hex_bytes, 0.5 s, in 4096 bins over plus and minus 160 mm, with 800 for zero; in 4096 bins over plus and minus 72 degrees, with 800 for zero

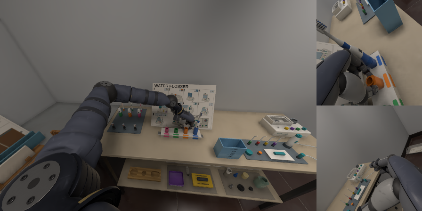R 550 276 -127, -14 21 97, 99 -3 15, 96, tips 15 -12 123, 21 106 124, 4 106 125, -13 107 122, -28 104 102. L 174 503 450, 2 100 0, -100 2 1, 8, tips 15 -30 124, 15 -62 125, 7 -45 63, -10 -43 56, -22 -42 51. Base. Head 36 36. Camera 566, 0 59 81, 100 0 0

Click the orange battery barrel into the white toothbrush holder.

80080080080080080000080080080080080080080080080080080080080080080080580B882800800800FFF800800800800800800800800800800800800800800800800800800800800
